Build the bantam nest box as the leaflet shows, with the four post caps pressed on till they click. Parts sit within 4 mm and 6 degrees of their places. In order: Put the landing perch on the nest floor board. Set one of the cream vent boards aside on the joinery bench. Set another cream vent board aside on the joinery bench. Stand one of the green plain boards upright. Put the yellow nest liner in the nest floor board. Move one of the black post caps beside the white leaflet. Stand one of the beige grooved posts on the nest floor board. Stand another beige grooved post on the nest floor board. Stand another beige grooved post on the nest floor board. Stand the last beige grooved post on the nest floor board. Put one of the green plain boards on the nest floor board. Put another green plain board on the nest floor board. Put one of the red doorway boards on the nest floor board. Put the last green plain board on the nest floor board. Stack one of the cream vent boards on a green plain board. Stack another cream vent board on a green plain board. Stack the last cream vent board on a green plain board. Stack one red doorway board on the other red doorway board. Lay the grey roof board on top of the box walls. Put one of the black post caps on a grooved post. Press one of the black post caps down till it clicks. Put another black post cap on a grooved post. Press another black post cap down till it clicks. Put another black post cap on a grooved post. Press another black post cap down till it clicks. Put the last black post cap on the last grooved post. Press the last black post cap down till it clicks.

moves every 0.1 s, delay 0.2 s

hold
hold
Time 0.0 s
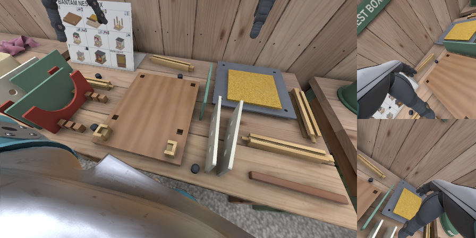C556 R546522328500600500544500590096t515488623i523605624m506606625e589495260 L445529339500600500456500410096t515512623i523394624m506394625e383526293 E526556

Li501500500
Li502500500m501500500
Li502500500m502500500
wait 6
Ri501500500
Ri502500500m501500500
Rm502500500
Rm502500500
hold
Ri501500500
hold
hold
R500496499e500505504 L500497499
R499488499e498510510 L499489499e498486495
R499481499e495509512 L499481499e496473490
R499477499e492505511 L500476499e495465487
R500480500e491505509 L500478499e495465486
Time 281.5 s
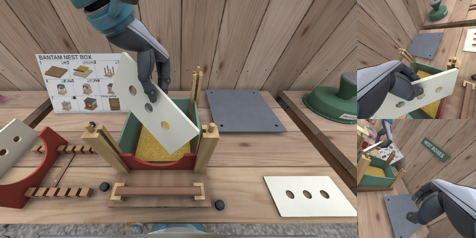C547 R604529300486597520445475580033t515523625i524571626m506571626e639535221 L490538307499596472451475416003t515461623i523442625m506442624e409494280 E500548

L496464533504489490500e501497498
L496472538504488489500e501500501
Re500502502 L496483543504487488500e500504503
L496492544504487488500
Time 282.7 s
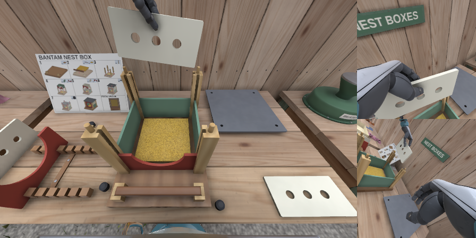C547 R604529300486597520445475580033t515523625i524571626m506571626e639535221 L487516352551586500495503400003t515461623i523442625m506442624e408497282 E500548

L500512503501498498500
hold
hold
hold
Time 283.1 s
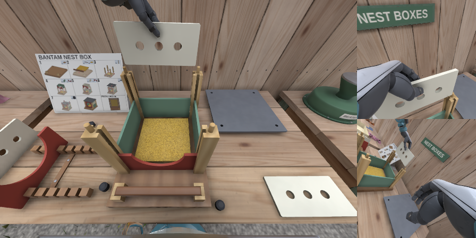C547 R604529300486597520445475580033t515523625i524571626m506571626e639535221 L487522358557582507503506400003t515461623i523442625m506442624e406500282 E500548

L499507501501500499500
L499513501
L499517501501500499500
L500514500
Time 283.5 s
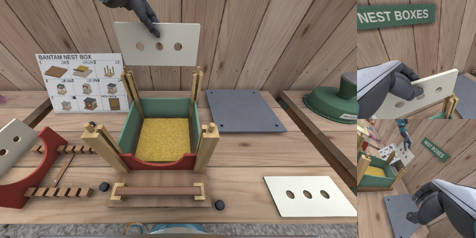C547 R604529300486597520445475580033t515523625i524571626m506571626e639535221 L487523358558581507504506400003t515461623i523442625m506442624e405500283 E500548

L500509500
L500503500
hold
hold
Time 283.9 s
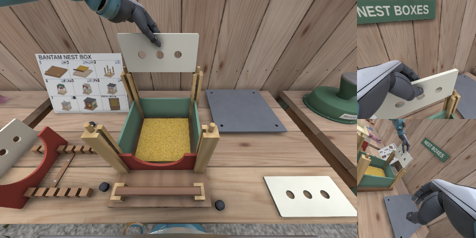C547 R604529300486597520445475580033t515523625i524571626m506571626e639535221 L487529358559581508504507400003t515461623i523442625m506442624e404503283 E500548

L500501499
L500503499
L499503500
L499503500
L500503500
